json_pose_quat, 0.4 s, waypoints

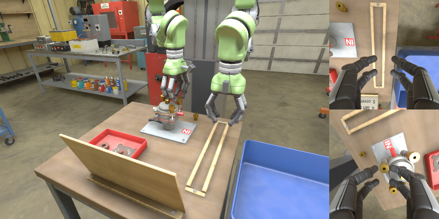R 369 19 957, 0 0 -100, 94 -34 0, 25, tips 18 -20 147, 18 20 147, -18 20 146, -18 -20 147. L 450 221 946, 0 -1 -100, 0 100 -1, 31, tips 19 24 146, 18 -24 146, -18 -24 147, -18 24 146. Base. Camera 973 296 1251, -77 -42 -47, -45 89 -5
{"right": {"position": [0.369, 0.019, 0.957], "rotation": [0.000, 0.818, 0.576, 0.001], "gripper": 0.025, "thumb": [0.018, -0.020, 0.147], "index": [0.018, 0.020, 0.147], "middle": [-0.018, 0.020, 0.146], "ring": [-0.018, -0.020, 0.147]}, "left": {"position": [0.450, 0.221, 0.946], "rotation": [0.001, -0.001, 1.000, -0.003], "gripper": 0.031, "thumb": [0.019, 0.024, 0.146], "index": [0.018, -0.024, 0.146], "middle": [-0.018, -0.024, 0.147], "ring": [-0.018, 0.024, 0.146]}, "base": [0.000, 0.000, 0.000]}

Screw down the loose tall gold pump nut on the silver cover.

{"right": {"position": [0.369, 0.020, 0.957], "rotation": [0.000, 0.826, 0.564, 0.000], "gripper": 0.004, "thumb": [0.018, -0.014, 0.146], "index": [0.018, 0.015, 0.147], "middle": [-0.018, 0.016, 0.146], "ring": [-0.018, -0.015, 0.147]}, "left": {"thumb": [0.019, 0.023, 0.146], "index": [0.018, -0.023, 0.146], "ring": [-0.018, 0.023, 0.146]}}
